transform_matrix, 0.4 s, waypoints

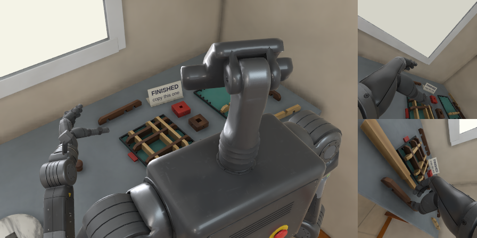R 331 -178 65, 7 -47 -88, 99 15 0, 19, tips 15 30 124, 24 64 125, 7 64 125, -10 40 66, -21 39 60. L 491 121 278, 35 -91 -22, -93 -33 -13, 96, tips 15 12 123, 21 -106 124, 4 -106 125, -13 -107 122, -28 -104 102. Base. Camera -329 310 1057, 62 -37 -69, -49 -87 2
right matrix: -0.135 0.988 0.073 0.331 0.869 0.154 -0.470 -0.178 -0.476 0.000 -0.880 0.065; gripper: 0.019; thumb: 0.015 0.030 0.124; index: 0.024 0.064 0.125; middle: 0.007 0.064 0.125; ring: -0.010 0.040 0.066; little: -0.021 0.039 0.060
left matrix: -0.044 -0.934 0.353 0.491 -0.251 -0.332 -0.909 0.121 0.967 -0.129 -0.220 0.278; gripper: 0.096; thumb: 0.015 0.012 0.123; index: 0.021 -0.106 0.124; middle: 0.004 -0.106 0.125; ring: -0.013 -0.107 0.122; little: -0.028 -0.104 0.102
base: 0.000 0.000 0.000

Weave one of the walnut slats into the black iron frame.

right matrix: -0.136 0.988 0.073 0.331 0.869 0.154 -0.470 -0.179 -0.476 -0.001 -0.880 0.025; gripper: 0.025; thumb: 0.015 0.027 0.124; index: 0.024 0.067 0.125; middle: 0.007 0.066 0.125
left matrix: -0.043 -0.935 0.353 0.491 -0.252 -0.332 -0.909 0.121 0.967 -0.128 -0.221 0.278
